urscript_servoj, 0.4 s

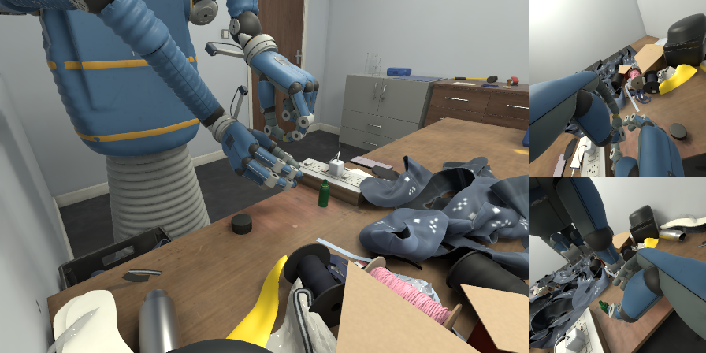R joints 90 -13 41 96 22 86 32, 672 174 110, 64 60 -49, 69 -73 1, 56, tips 27 34 198, 41 116 200, 11 116 200, -18 65 107. L joints 136 -11 10 120 25 32 -4, 679 146 206, 16 -3 -99, -98 -11 -15, 1, tips 30 -55 175, 33 -92 178, 11 -72 101, -19 -68 90. Torso joints 327. Camera 1138 -319 429, -68 58 -45, 65 76 -1
servoj([1.5718, -0.2309, 0.7236, 1.6725, 0.3893, 1.4935, 0.5609]) # right
rq_move(162) # right
set_thumb([0.027, 0.034, 0.198]) # right
set_index([0.041, 0.116, 0.200]) # right
set_middle([0.011, 0.116, 0.200]) # right
set_ring([-0.018, 0.065, 0.107]) # right
servoj([2.3744, -0.2006, 0.1814, 2.0959, 0.4317, 0.5606, -0.0638]) # left
rq_move(253) # left
set_thumb([0.030, -0.055, 0.175]) # left
set_index([0.033, -0.092, 0.178]) # left
set_middle([0.011, -0.072, 0.101]) # left
set_ring([-0.019, -0.068, 0.090]) # left
set_torso([0.327])

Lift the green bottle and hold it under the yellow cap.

servoj([1.5606, -0.2269, 0.7241, 1.6643, 0.3659, 1.4870, 0.5702]) # right
servoj([2.4374, -0.3145, 0.2835, 2.0786, 1.0865, 0.5674, -0.2501]) # left
rq_move(255) # left
set_thumb([0.030, -0.060, 0.173]) # left
set_index([0.034, -0.086, 0.176]) # left
set_middle([0.011, -0.071, 0.102]) # left
